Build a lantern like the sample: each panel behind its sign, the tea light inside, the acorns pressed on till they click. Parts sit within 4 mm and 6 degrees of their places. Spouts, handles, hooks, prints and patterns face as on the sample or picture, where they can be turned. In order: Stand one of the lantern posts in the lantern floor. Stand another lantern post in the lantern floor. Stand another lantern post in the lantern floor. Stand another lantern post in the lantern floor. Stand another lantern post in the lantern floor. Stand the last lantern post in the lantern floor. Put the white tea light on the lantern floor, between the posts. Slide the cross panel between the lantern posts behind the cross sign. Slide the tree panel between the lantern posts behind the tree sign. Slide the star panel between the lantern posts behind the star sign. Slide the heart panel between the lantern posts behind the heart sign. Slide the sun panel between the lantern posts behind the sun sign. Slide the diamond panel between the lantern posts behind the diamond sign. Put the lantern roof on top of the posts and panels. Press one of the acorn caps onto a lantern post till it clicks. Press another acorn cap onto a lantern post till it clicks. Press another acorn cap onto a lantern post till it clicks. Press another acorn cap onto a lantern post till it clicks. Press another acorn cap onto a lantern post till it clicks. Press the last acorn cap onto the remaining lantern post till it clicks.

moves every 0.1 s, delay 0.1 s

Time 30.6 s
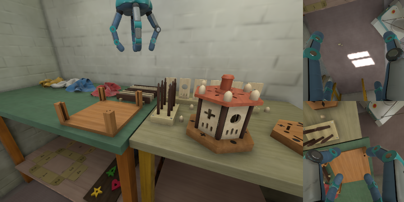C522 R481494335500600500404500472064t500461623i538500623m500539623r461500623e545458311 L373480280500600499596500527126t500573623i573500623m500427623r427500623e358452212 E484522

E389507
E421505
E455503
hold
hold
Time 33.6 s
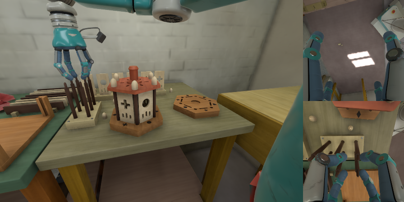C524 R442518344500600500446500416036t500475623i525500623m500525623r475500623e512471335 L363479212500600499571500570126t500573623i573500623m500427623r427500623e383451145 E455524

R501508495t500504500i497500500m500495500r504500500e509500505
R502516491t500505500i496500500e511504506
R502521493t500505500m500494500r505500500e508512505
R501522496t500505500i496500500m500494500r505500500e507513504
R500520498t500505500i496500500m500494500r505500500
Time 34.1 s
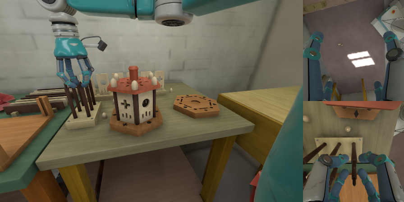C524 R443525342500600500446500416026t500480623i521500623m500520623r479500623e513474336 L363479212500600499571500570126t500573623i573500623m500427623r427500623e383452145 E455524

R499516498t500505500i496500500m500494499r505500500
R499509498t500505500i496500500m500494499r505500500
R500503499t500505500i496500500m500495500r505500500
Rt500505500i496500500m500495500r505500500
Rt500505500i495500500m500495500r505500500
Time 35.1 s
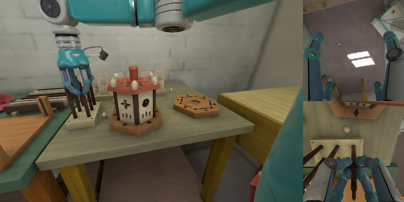C524 R443531342500600500446500416011t500488623i514500624m500512624r491500624e513477335 L363479212500600499571500570126t500573623i573500623m500427623r427500623e383451145 E455524

R500482499t500514493i479500488m500479488r518500487
R503471503501501500500t500512493m500481489
R508466510500502500500r516500489
R519471522500504500500r515500490
R529482531500505500500
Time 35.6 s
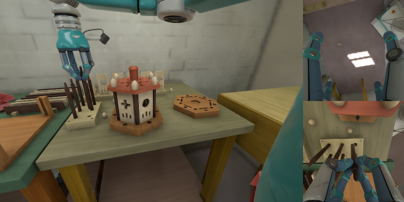C524 R445518346500600500444500417006t500490622i513500623m500509623r493500622e515471337 L363479212500600499571500570126t500573623i573500623m500427623r427500623e383451145 E455524

R535490535500505500500
R537494534500505500500
R538495532500506500500e538495512 Le498500506
R540496531500506499500e538494510
R542496529500505499500
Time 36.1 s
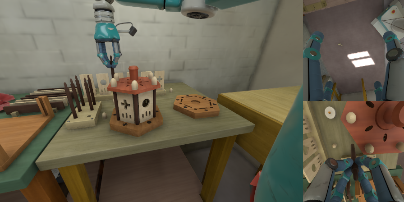C524 R466512365500600500435500424006t500490622i513500623m500509623r493500622e532468343 L363479212500600499571500570126t500573623i573500623m500427623r427500623e383452145 E455524

R543497526500505500500
R545497523500505500500
R547497520501506500500
R548497517501506500500
R549496514500505500500
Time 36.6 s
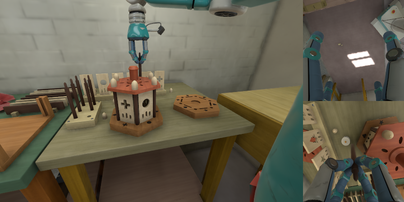C524 R491511378500600501428501431006t500490622i513500623m500509623r493500622e552466346 L363479212500600499571500570126t500573623i573500623m500427623r427500623e383452145 E455524

R549496510500505500500i480500488r514500491
R550496507500505500500e545491491
R551497503500505499500e544488488
R552497500500506499500
R551496497500506500500
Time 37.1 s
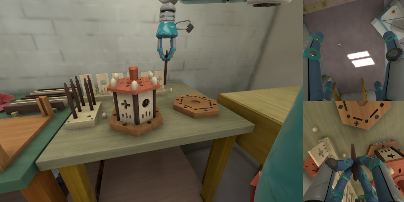C524 R519509383501600501421501438006t500490622i513500623m500509623r493500622e575462342 L363479212500600499571500570126t500573623i573500623m500427623r427500623e383452145 E455524

R550496494500505500500
R550497490500505500500
R550497488499506500500
R550498485499506500500
R549500483500505500500
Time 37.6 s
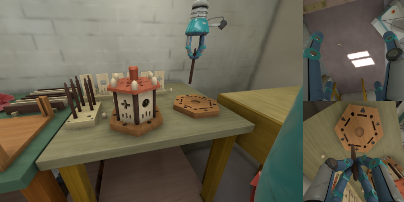C524 R547507379500600500415500447006t500490622i513500623m500509623r493500622e597453330 L363479212500600499571500570126t500573623i573500623m500427623r427500623e383452145 E455524

R546505482500505500500
R540510483500505499500t500512493m500481488r513500492
R525516489500503499500
R510518495500502500500
R502513498
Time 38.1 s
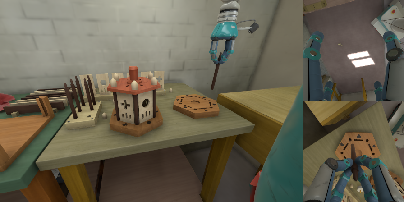C524 R567513372501600500411501454006t500490622i513500623m500509623r493500622e608443314 L363479212500600499571500570126t500573623i573500623m500427623r427500623e383452145 E455524

hold
hold
hold
R499508505498500500500
R499516510496500499500
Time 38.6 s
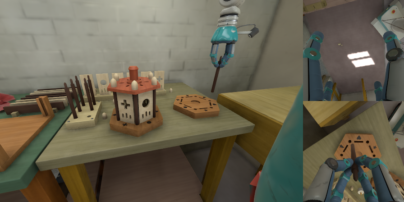C524 R567515372500600500411500455006t500490622i513500623m500509623r493500622e608443314 L363479212500600499571500570126t500573623i573500623m500427623r427500623e383452145 E455524

R499521510
R499522506498500499500
R500517501i479500487r512500493
R500513500
R500510499
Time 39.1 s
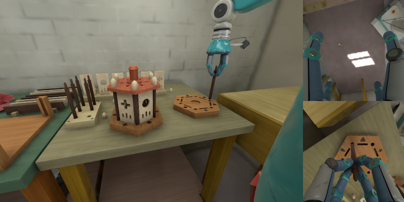C524 R567525376502600495411499455006t500490622i512500623m500509623r492500623e605448320 L363479212500600499571500570126t500573623i573500623m500427623r427500623e383452145 E455524

R499509498
R499509498
R500513497t500513492i478500487m501480487r513500492
R501516498t500514491i476500485m501478485r516500490
R500516498t500516490i474500483m501476483r518500489
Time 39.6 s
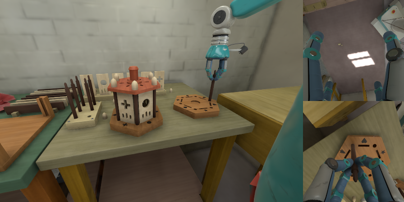C524 R567530376502600496411499455005t500490622i512500623m500509623r493500622e605450322 L363479212500600499571500570126t500573623i573500623m500427623r427500623e383452145 E455524

R500511498t500517489i473500481m501475482r519500488
hold
Ri473500482r518500488
hold
Rt500513492i479500487m500480487r514500491
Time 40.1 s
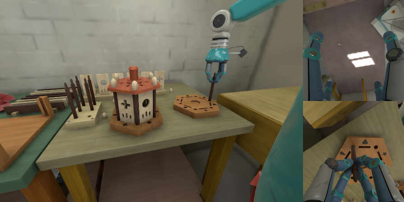C524 R568532376502600496411499455005t500491622i512500623m500509622r493500622e605450322 L363479212500600499571500570126t500573623i573500623m500427623r427500623e383452145 E455524

R499503498t500504498i492500497m500493497r505500498
R499501498t500499500i501500500m500501500r499500500
R499501498t500498500i502500500m500502500r498500500
R499499498t500497500i503500500m500503500r497500500
R499489498t500496500i503500500m500504500r496500500
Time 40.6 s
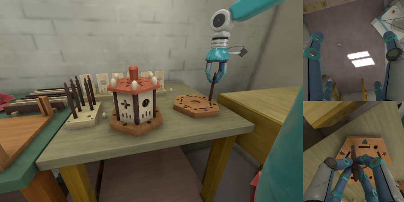C524 R568531376502600495411499455010t500488622i515500623m500511623r491500623e605450322 L363479212500600499571500570126t500573623i573500623m500427623r427500623e383452145 E455524

R498476498t500487500i511500499m500513500r485500500
R495464497500499500500i509500499
R489459496500498500500t500492501i507500500
R472468494500496500500r494500501
R456482491500495500500
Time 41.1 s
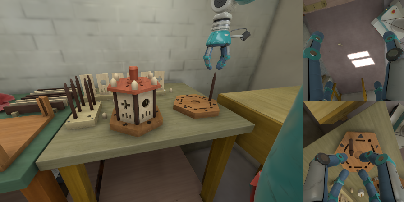C524 R564515375502600496412499453034t500476623i524500623m500523623r477500623e606447320 L363479212500600499571500570126t500573623i573500623m500427623r427500623e383452145 E455524

R449492490500494501500
R447496490501494501500m500501500r499500500
R447498490501494500500e476515523
R447499489500494500500
R447499490500494501500
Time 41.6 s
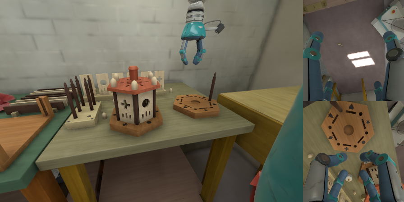C524 R536511370502600497418499443036t500475623i525500623m500525623r475500623e596454330 L363479212500600499571500570126t500573623i573500623m500427623r427500623e383452145 E455524

R449501490501494501500
R448500489501494500500
R448500489500494500500
R448500490500494501500
R448500490501494501500
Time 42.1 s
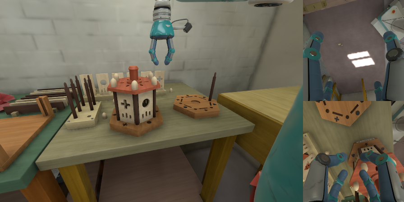C524 R507511366501600497425499434036t500475623i525500623m500525623r475500623e576462342 L363479212500600499571500570126t500573623i573500623m500427623r427500623e383452145 E455524

R448499489501494501500
R448499489501494500500
R448500489501494500500e456502501
R448500489501494501500
R448499490501495501500
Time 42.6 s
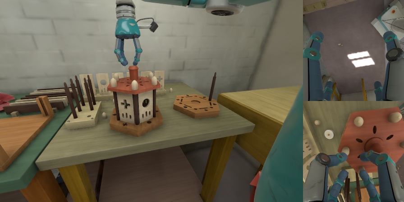C524 R478510361501600498433500426036t500475623i525500623m500525623r475500623e550466346 L363479212500600499571501570126t500573623i573500623m500427623r427500623e383452145 E455524

R448500490501495500500
R448502489501494500500
R449503489501494501500
R451508490501494501500
R456513491501495501500
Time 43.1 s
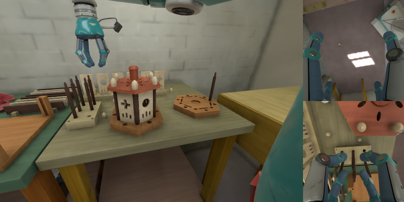C524 R450511356501600500442500419036t500475623i525500623m500525623r475500623e521467339 L363479212500600499571501570126t500573623i573500623m500427623r427500623e383452145 E455524

R472518494501497501500
R488519497500498501500
R498513500500499500500t500499500
hold
hold
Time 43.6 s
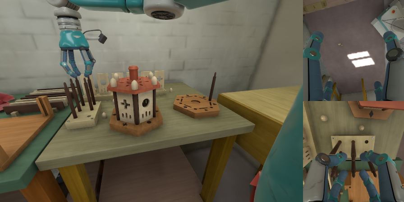C524 R440519354501600500446500416037t500475623i525500623m500525623r475500623e507470331 L363479212500600499571501570126t500573623i573500623m500427623r427500623e383452145 E455524

hold
hold
hold
R500509498t500506500i495500500m500496500r505500500
R501517499
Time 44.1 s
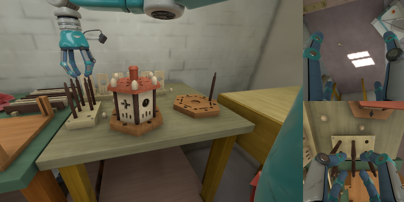C524 R440519354500600500446500416037t500475623i525500623m500525623r475500623e507470332 L363479212500600499571500570126t500573623i573500623m500427623r427500623e383452145 E455524

R501521499t500506500i495500500m500496500r505500500
R501521499t500506500i495500500m500495500r505500500
R501519499t500506500i495500500m500495500r505500500e508508504
R501515499t500506500i495500500m500495500r505500500e507506504
R500507499t500506500i494500500m500495500r506500500e505502504
